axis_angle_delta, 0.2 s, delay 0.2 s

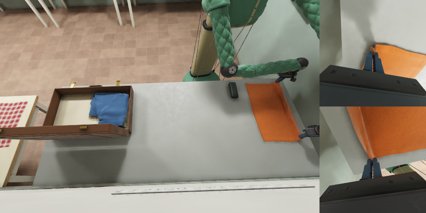R 528 331 849, -1 -6 -100, -12 -99 6, 5. L 987 264 849, -1 -6 -100, -13 -99 6, 4. Base. Camera 1092 -735 1894, -43 5 -90, 16 99 -2

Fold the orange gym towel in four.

right position: -0.3 -2.9 2.8; rotation: 0.40 0.67 -0.63 0.4; gripper: 0.0
left position: -0.3 -3.0 2.7; rotation: 0.95 -0.31 0.10 0.2; gripper: 0.0
base: 0.0 0.0 0.0
